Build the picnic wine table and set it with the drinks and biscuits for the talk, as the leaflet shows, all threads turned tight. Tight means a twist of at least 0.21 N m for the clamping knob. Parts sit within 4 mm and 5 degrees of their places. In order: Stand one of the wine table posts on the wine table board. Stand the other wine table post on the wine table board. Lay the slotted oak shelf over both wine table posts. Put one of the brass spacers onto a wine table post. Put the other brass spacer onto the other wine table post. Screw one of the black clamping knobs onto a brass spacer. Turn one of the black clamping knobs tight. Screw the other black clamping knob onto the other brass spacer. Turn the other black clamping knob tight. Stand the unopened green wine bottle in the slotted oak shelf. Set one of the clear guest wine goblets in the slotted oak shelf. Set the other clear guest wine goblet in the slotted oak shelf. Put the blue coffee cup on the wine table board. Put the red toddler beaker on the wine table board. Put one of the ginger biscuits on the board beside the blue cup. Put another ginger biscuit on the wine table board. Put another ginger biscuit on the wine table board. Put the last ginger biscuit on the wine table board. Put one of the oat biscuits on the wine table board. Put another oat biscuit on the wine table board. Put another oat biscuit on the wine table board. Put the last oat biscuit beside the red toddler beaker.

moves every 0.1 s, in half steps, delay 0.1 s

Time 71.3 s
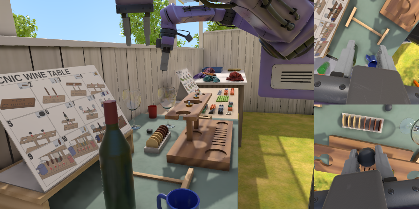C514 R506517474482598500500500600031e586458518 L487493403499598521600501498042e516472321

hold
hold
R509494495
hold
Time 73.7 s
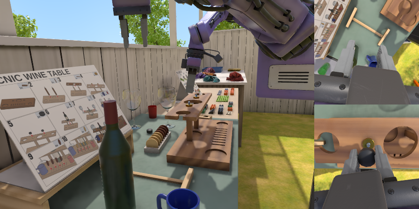C514 R529538454483598503518500598031e586452513 L485494404500598521600500498042e516472321

R497514504
R495530507
R497544506
R497544504
R501532502
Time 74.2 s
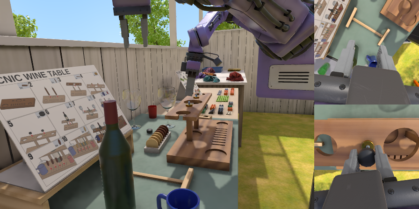C514 R528543454483598503518500598031e584454513 L485494404500598521600500498042e516472321

hold
hold
R500500500
R500500500
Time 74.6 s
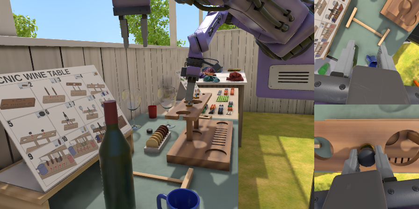C514 R529546455483598503518500598031e583455513 L485494404500598521600500498042e516472321

hold
R500502500
R500506500499500498500
R500512500
R500514500e494514506
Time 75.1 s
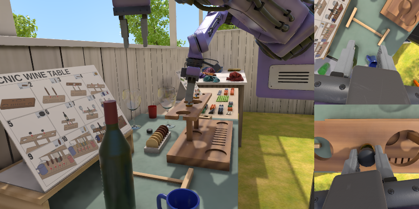C514 R528547455483599503518500598031e583455513 L485494404500598521600500498042e516472321

R500514500
R500510500
hold
R500502500
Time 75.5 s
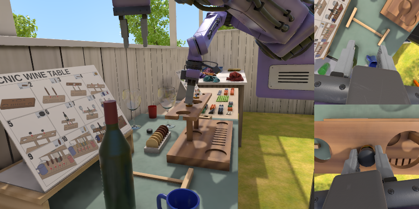C514 R528549455484599503518500598031e582457513 L485494404500598521600500498042e516472321

R500500500498500501500
hold
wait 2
R500500500498516501500
R500500500498532501500
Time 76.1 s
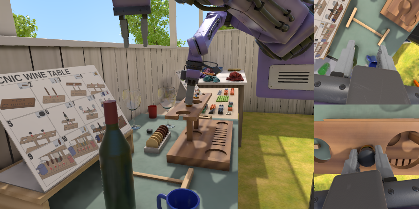C514 R528549455483599503519500598031e582457513 L485494404500598521600500498042e516472321

R500500500498546501500
R500500500498550501500e496478471
R500500500498550501500
R500500500498550501500
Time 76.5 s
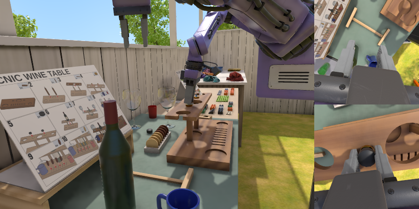C514 R529549455484599506539500592031e582453509 L485494404500598521600500498042e516472321

R500500500498550501500e494484472
R500500500498550501500
R500500500498550501500
R500500500498550501500
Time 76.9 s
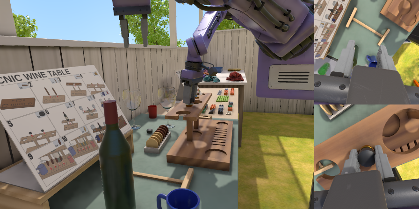C514 R529549455487599511567500575031e581449503 L485494404500598521600500498042e516472321

R500500500498550501500e496488471
R500500500498550501500
R500500500498550501500
R500500500498550501500e497490472
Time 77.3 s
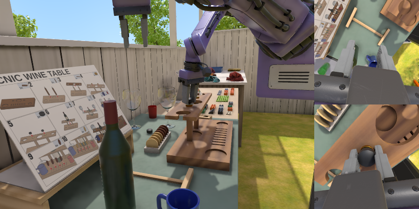C514 R529549455491599514583500555031e580447499 L485494404500598521600500498042e516472321

R500500500498550501500
R500500500498550501500
R500500500498550501500e497492474
R499500498500550500500
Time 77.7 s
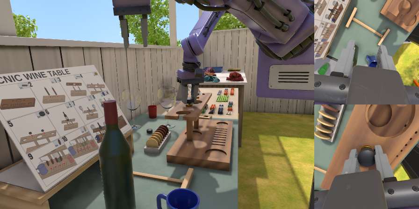C514 R529549455495599516596500528031e580445494 L485494404500598521600500498042e516472321

R500500500500550500500e501484459
R500500500500546500500
R500500500501534502500
hold
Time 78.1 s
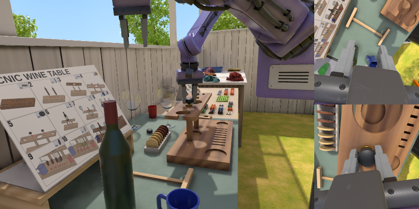C514 R529549455501599516600500497031e580443487 L485494404500598521600500498042e516472321

hold
hold
hold
R500500500500500500513
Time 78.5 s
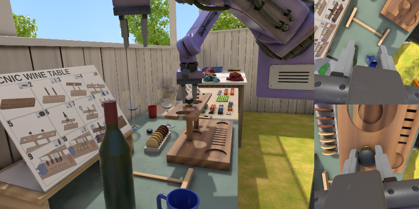C514 R529549455501599517600500492031e580443487 L485494404500598521600500498042e516472321

hold
hold
R500500500
R500500500498500501500
R500500500492500502500e506496508
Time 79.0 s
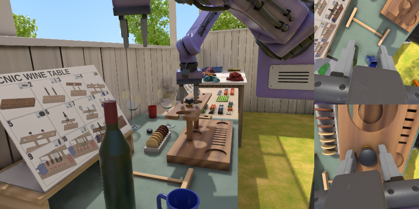C514 R529549455501599516600500492044e580443487 L485494404500598521600500498042e516472321

R499500498485500501500e510494515
R499500498479500502500
R499500498479500502500
R500500500480500501500
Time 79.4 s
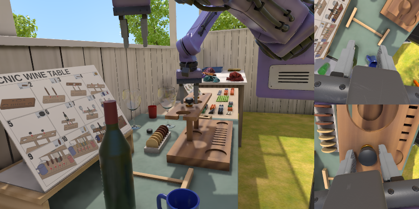C514 R529549455500600508600500492044e582442491 L485494403500598521600500498042e516472321

R500500500487500500500
R499500498491500500500
hold
hold
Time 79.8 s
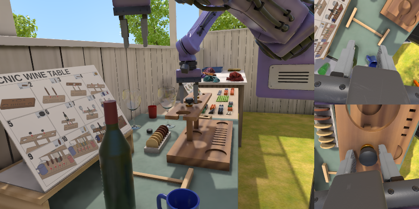C514 R529549455500600500600500492044e582443495 L485494404500598521600500498042e516472321

hold
hold
R501498502500456500500
R501498502500412500500
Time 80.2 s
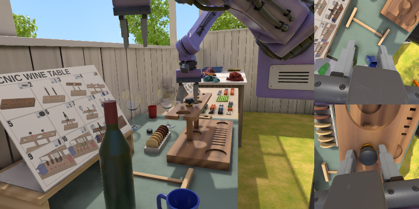C514 R529549454500600500600500496044e582443495 L485494404500598521600500498042e516472321

R501500502500378500500e493540554
R501502502501368502500
R500500500501366502500e490552558
R500500500501366502500
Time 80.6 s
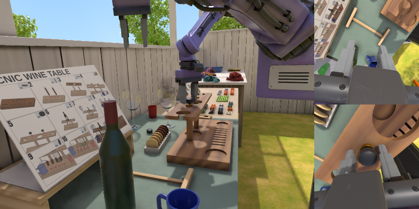C514 R529549455500600500583500556044e581448502 L485494404500598521600500498042e516473321

R500500500500366500500e492556552
R500500500500366500500
R500500500500366500500e493558542
R500500500500364500500
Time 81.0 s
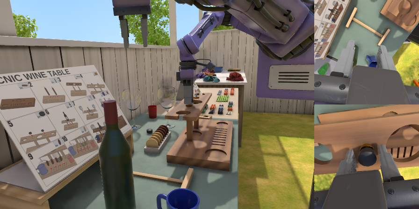C514 R529549454500600500519500598044e580457510 L485494404500598521600500498042e516473321

R501500502500366500500e496556534
R501500502500366500500e495556530
R501500502501366502500
R500500500501364502500e496554522
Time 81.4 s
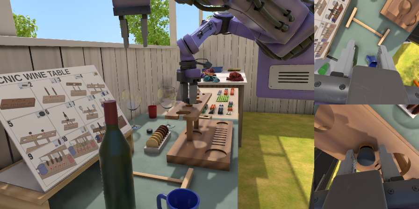C514 R529549455500600500436500577044e579469517 L485494404500598521600500498042e516472321

R500500500501364502500
R500500500500364500500e495558516
R500500500500366500500
R500500500500366500500e498554513
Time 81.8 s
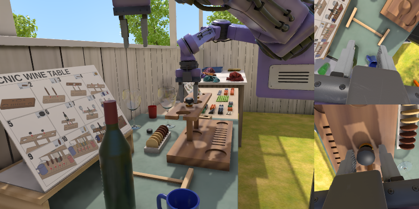C514 R529549455500600500402500519044e579475520 L485494404500598521600500498042e516472321

R500500500501366502500
R500500500501366502500e501550511
R500500500501364502500e498554505
R500500500500364500500
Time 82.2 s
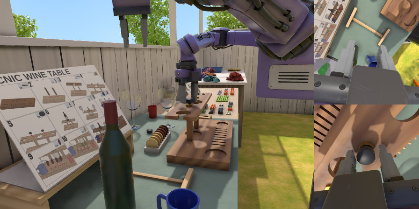C514 R529549454500600500423500436044e578486522 L485494404500598521600500498042e516473321

R500500500500364500500e500548504
R500500500500366500500e501550502
R500500500500366500500
R501500502501366502500e501550497
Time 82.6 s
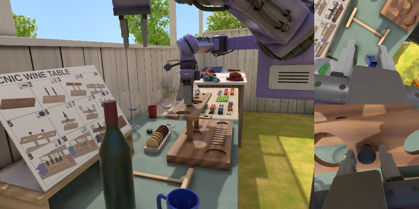C514 R529549454500600500481500402044e578492522 L485494404500598521600500498042e516473321

R501500502501364502500
R500500500500364500500e502550495
R500500500500366500500
R500500500500366500500e502550490
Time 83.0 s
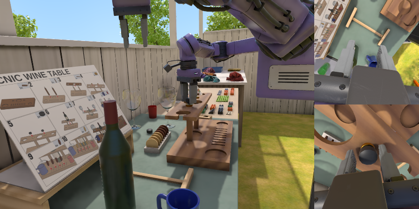C514 R529549455500600500556500417044e579500522 L485494404500598521600500498042e516473321

R500500500500366500500
R500500500500372500500e502548487
R500500500500408500500
hold
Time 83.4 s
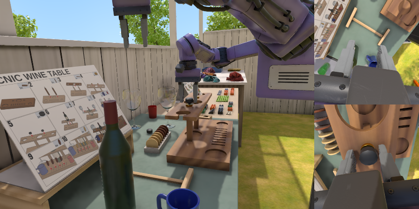C514 R529549455500600500598500479044e579508521 L485494404500598521600500498042e516473321

hold
R502500499500496500500
hold
hold
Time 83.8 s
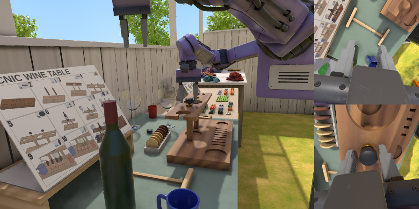C514 R529549455500600500600500492044e579510520 L485494404500598521600500498042e516472321

hold
R500500500500500500460
R500500500500500500460
R500500500500500500464
hold
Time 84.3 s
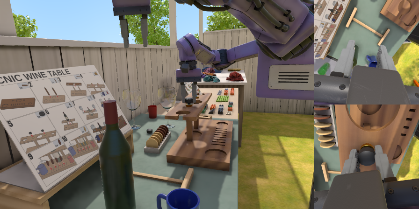C514 R529549455500600500600500492031e579510520 L485494404500598521600500498042e516472321

R500500500500526500500
R500502500500570500500e499480507
R501502502500610500500
R501502502500632500500e499458512
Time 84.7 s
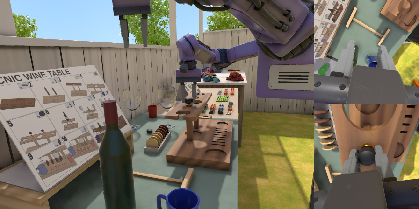C514 R529549455500600500596500471031e579507521 L485494404500598521600500498042e516473321

R500502500500640500500
R500502500500642500500e500456509
R500502500500642500500
R501502502500642500500e502458508
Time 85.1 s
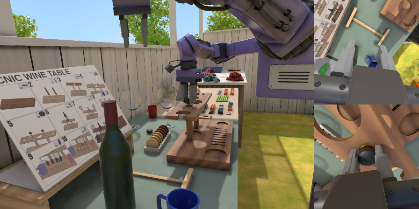C514 R529549455500600500546500411031e579499522 L485494404500598521600500498042e516472321

R501502502500642500500
R500502500500642500500e502456504
R500502500500642500500
R500502500500642500500e502450499
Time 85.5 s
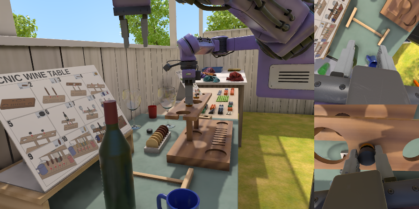C514 R529549455500600500466500406031e578490522 L485494403500598521600500498042e516473321

R500502500498642501500
R500502500500642500500e503450496
R500502500500642500500
R499502498500642500500e499454489
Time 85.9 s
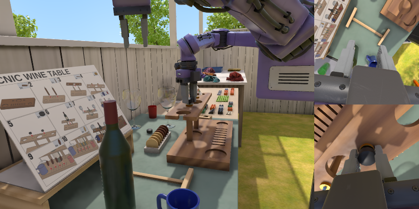C514 R529549455500600500408500461031e578481521 L485494403500598521600500498042e516473321

R500502500500642500500
R498502501501642502500e501452486
R498502501501642502500
R498502501500642500500e502448478
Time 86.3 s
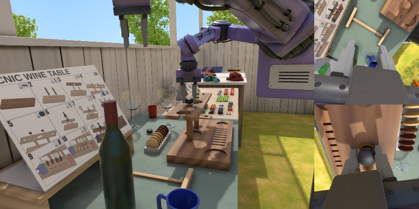C514 R529549454500600500409500542031e579473519 L485494403500598521600500498042e516472321

R498502501500642500500e503446476
R498502501500642500500e504448473
R500502500500642500500
R500502500500642500500e503444464
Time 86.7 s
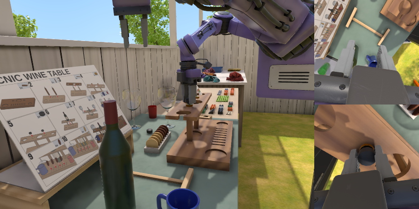C514 R529549454500600500459500591031e579466516 L485494403500598521600500498042e516472321

R500502500500642500500e504446461
R500502500500642500500
R500502500500642500500e506446452
R500502500500642500500
